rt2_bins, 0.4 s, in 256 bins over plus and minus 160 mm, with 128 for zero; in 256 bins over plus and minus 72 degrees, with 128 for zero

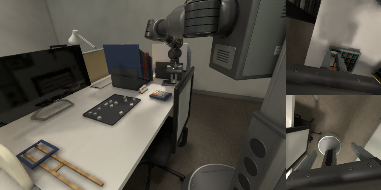R 351 -163 1034, 0 0 -100, 0 -100 0, 110. L 582 193 788, 0 0 -100, 37 93 0, 18. Camera -436 486 1184, 90 -4 -43, -7 -100 -6

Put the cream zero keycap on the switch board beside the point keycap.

0 128 128 128 128 128 128 0 128 128 126 128 128 128 191
